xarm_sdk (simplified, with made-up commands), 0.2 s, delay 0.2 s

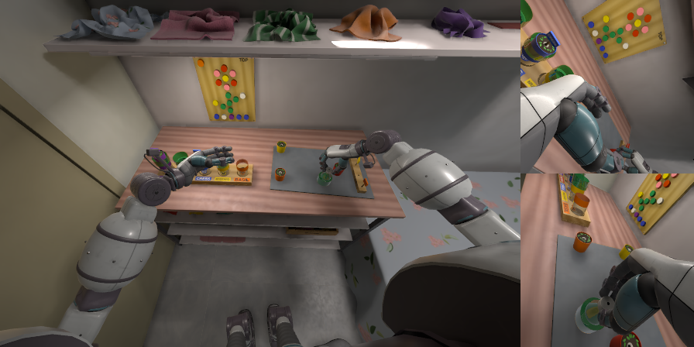R 580 -410 106, -1 0 -100, 73 68 0, 21, tips 21 38 153, 34 78 154, 9 79 154. L 551 40 298, 8 -100 0, -86 -7 50, 80, tips 22 -8 153, 34 -108 155, 9 -108 154. Base. Head -8 53. Camera 122 -11 745, 60 -9 -80, -15 -99 0
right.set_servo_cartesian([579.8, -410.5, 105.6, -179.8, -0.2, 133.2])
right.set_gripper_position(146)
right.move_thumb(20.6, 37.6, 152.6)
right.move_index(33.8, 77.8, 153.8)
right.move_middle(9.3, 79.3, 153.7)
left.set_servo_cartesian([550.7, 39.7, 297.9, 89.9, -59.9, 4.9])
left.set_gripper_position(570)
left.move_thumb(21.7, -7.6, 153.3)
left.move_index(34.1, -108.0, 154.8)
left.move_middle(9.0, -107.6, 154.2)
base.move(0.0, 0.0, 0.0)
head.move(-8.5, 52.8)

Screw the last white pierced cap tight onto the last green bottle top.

right.set_servo_cartesian([579.4, -409.7, 102.3, -179.9, 0.1, 91.1])
right.set_gripper_position(40)
right.move_thumb(25.1, 59.9, 146.5)
right.move_index(31.9, 67.5, 151.2)
right.move_middle(8.3, 67.5, 149.7)
left.set_servo_cartesian([551.1, 39.4, 298.0, 90.0, -59.9, 4.9])
left.set_gripper_position(574)
left.move_thumb(21.7, -7.7, 153.3)
left.move_index(34.0, -108.2, 154.8)
base.move(0.1, 0.0, 0.0)
